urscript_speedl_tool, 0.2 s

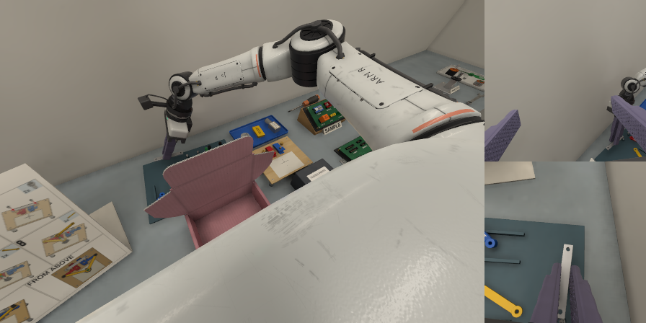R -266 446 354, -47 87 -16, -34 -1 94, 13. L -425 -5 68, 11 28 95, 98 13 -15, 128. Base. Head -30 54. Camera 508, 0 81 58, 100 0 0

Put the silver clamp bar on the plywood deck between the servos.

speedl(in_tool([-0.116, -0.048, -0.194, 0.03, 0.02, -0.04]), a=5) # right
rq_move(255) # right
speedl(in_tool([0.000, 0.000, 0.000, 0.00, 0.00, 0.00]), a=5) # left
rq_move(0) # left
set_base([0.000, 0.000, 0.00])
set_head([0.00, 0.00])
